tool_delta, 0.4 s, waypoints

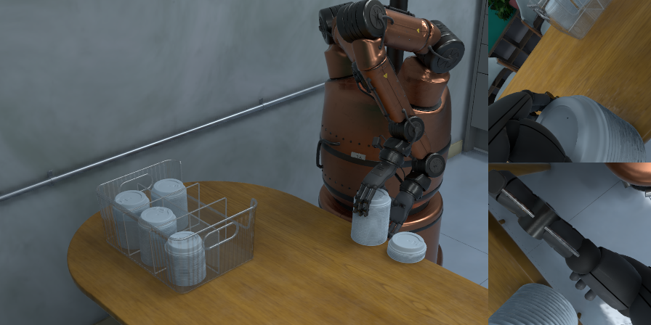R 342 1002 1680, -75 8 -66, 3 100 9, 55, tips 103 2 27, 20 68 88, 4 71 94, -11 66 89. L 312 924 1643, 0 100 0, 75 0 66, 81, tips 13 16 100, 18 -94 101, 3 -90 105, -10 -87 102. Camera 1615, -1 44 90, 100 2 0

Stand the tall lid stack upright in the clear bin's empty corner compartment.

R500500500500500500499t500499499i500500500m500500500r500500500 L500504501499500500500t499499500i500503501m500501501r500500500
